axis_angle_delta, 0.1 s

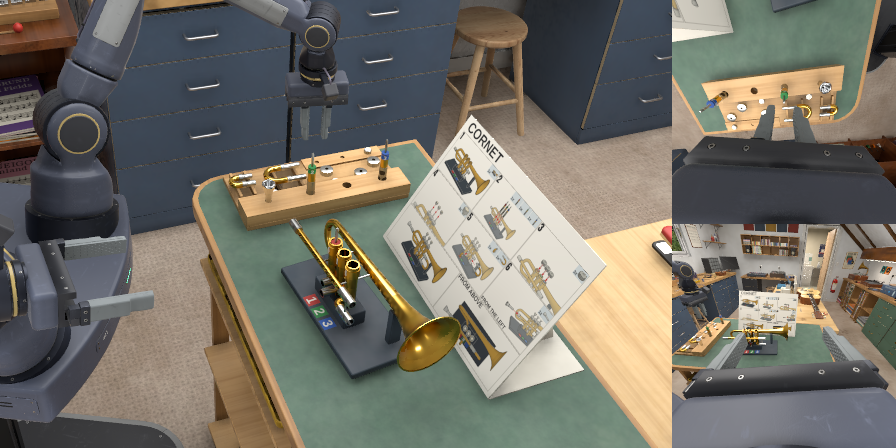R 292 -263 399, 86 48 -15, 50 -85 13, 110. L 468 366 189, 1 0 -100, -97 -25 -1, 26. Base. Camera 542 -982 1130, -1 76 -65, 99 7 7

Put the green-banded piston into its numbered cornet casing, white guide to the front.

right position: 0.0 0.0 0.0
left position: -0.1 0.4 -2.2; rotation: -0.04 0.27 -0.96 3.0
base: 0.0 0.0 0.0
